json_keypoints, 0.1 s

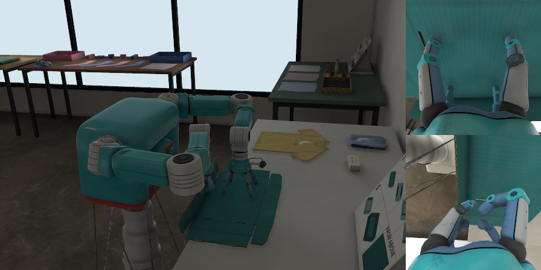R 308 -85 90, 0 0 -100, 77 -64 0, 6, tips 0 0 123, 19 0 91, 0 20 91, -19 0 91. L 406 89 24, 0 0 -100, 70 -71 0, 126, tips 0 73 123, 72 0 123, 0 -73 123, -72 0 123. Base. Camera 699 -1294 781, -28 89 -35, 96 28 -4
{"right": {"points": [308.0, -84.7, 209.7, 297.5, -76.5, 89.7, 317.8, -93.4, 89.7], "thumb": [0.0, -0.1, 122.9], "index": [19.4, 0.0, 90.9], "middle": [0.0, 19.6, 90.7], "ring": [-19.5, 0.0, 91.0]}, "left": {"points": [406.1, 88.8, 144.5, 456.9, 36.5, 24.4, 354.4, 140.7, 24.5], "thumb": [0.0, 72.7, 123.4], "index": [72.4, 0.0, 123.4], "middle": [0.0, -72.8, 123.3], "ring": [-72.3, 0.0, 123.2]}, "base": [0.0, 0.0, 0.000]}

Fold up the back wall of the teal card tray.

{"right": {"points": [308.3, -84.6, 209.4, 297.7, -76.5, 89.5, 318.1, -93.3, 89.4], "thumb": [0.0, -0.3, 122.9], "index": [19.5, 0.0, 90.8], "middle": [0.0, 19.8, 90.6], "ring": [-19.5, 0.0, 91.6]}, "left": {"points": [399.3, 88.4, 144.0, 449.9, 36.1, 23.8, 347.5, 140.3, 24.1], "thumb": [0.0, 72.6, 123.4], "index": [71.9, 0.0, 123.5], "middle": [0.0, -72.3, 123.0], "ring": [-72.4, 0.0, 123.2]}, "base": [7.3, 0.0, 0.000]}
